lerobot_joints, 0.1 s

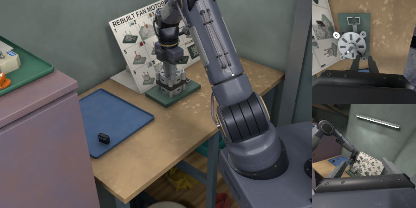R joints 11 -26 5 119 71 62 62, 349 -121 489, 55 83 -7, 78 -48 39, 110. L joints -9 36 -18 86 -11 57 -69, 521 265 113, 0 -1 -100, -93 -37 1, 25. Torso joints 569. Base. Camera -668 588 857, 80 -18 -58, -25 -97 -5
{"right_j1.pos": 10.7, "right_j2.pos": -25.8, "right_j3.pos": 4.7, "right_j4.pos": 119.3, "right_j5.pos": 70.5, "right_j6.pos": 61.5, "right_j7.pos": 62.4, "right_grip.pos": 100, "left_j1.pos": -8.6, "left_j2.pos": 36.4, "left_j3.pos": -18.0, "left_j4.pos": 86.1, "left_j5.pos": -10.6, "left_j6.pos": 57.4, "left_j7.pos": -68.7, "left_grip.pos": 23, "t1.pos": 569.5, "forward.pos": 0.0, "left.pos": 0.0, "turn_left.pos": 0.0}

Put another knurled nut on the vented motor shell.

{"right_j1.pos": 10.7, "right_j2.pos": -25.8, "right_j3.pos": 4.7, "right_j4.pos": 119.3, "right_j5.pos": 70.5, "right_j6.pos": 61.5, "right_j7.pos": 62.4, "right_grip.pos": 100, "left_j1.pos": -10.7, "left_j2.pos": 35.4, "left_j3.pos": -21.0, "left_j4.pos": 86.2, "left_j5.pos": -8.8, "left_j6.pos": 57.6, "left_j7.pos": -56.9, "left_grip.pos": 23, "t1.pos": 569.5, "forward.pos": 0.0, "left.pos": 0.1, "turn_left.pos": 0.0}
